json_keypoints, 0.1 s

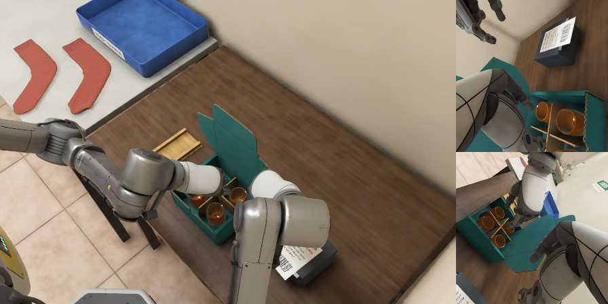R 580 -265 230, 46 5 -89, -1 100 5, 29, tips 13 20 134, 16 81 135, 7 47 80, -11 44 71. L 518 -103 136, 26 25 -93, -72 70 -1, 29, tips 13 -19 134, 16 -82 136, 7 -48 75, -11 -45 67. Base. Camera 255 -545 1022, 34 46 -82, 73 -68 -7
{"right": {"points": [525.2, -270.6, 336.8, 580.4, -289.3, 229.1, 579.9, -240.8, 231.4], "thumb": [13.5, 19.6, 134.0], "index": [15.9, 81.5, 135.3], "middle": [6.7, 47.3, 80.1], "ring": [-10.8, 43.6, 71.4]}, "left": {"points": [487.7, -133.0, 248.1, 500.7, -86.1, 135.7, 536.0, -120.7, 136.2], "thumb": [13.4, -19.3, 134.0], "index": [15.7, -82.1, 135.7], "middle": [7.1, -47.8, 74.9], "ring": [-11.4, -45.2, 66.9]}, "base": [0.0, 0.0, 0.000]}

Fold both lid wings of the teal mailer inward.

{"right": {"points": [535.2, -271.1, 338.3, 595.4, -280.4, 232.0, 587.2, -232.2, 234.5], "thumb": [13.0, 19.0, 133.9], "index": [15.8, 81.2, 135.2], "middle": [6.6, 47.4, 79.7], "ring": [-10.8, 43.6, 71.5]}, "left": {"points": [491.3, -101.1, 270.5, 513.3, -56.5, 158.7, 542.7, -95.2, 159.5], "thumb": [13.2, -19.8, 134.0], "index": [15.8, -82.2, 135.7], "middle": [7.1, -47.7, 79.0], "ring": [-10.4, -43.2, 70.9]}, "base": [-0.1, 0.0, 0.000]}
